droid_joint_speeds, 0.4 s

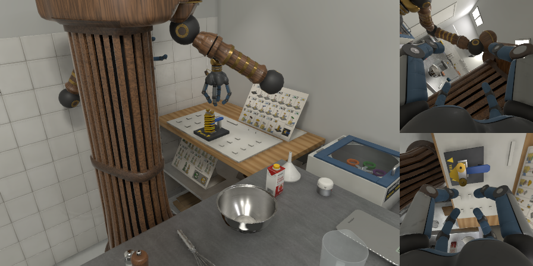R joints 66 60 -104 137 59 -103 143, 444 -200 1105, 0 0 -100, 30 -95 0, 58, tips 0 -39 178, 38 0 178, 1 39 179, -38 1 178. L joints -48 -36 51 141 136 -82 130, 259 93 1385, -25 -92 30, 38 19 90, 138, tips 0 79 179, 78 0 179, 0 -79 179, -78 0 179. Torso joints 572. Base. Camera -1030 -999 1714, 76 48 -44, 52 -85 -2

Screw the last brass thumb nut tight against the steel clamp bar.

[0.21, 0.39, 0.19, 0.18, 0.43, 0.10, -0.04, 0.70, 0.000, 0.000, 0.000, 0.000, 0.000, 0.000, 0.000, 0.000, 0.000, 0.000, 0.000, 0.000, 0.00, 0.00, 0.00, -0.01, 0.00, 0.00, 0.00, 0.29, 0.000, 0.000, 0.000, 0.000, 0.000, 0.000, 0.000, 0.000, 0.000, 0.000, 0.000, 0.000, 0.001, 0.000, 0.000, 0.000]
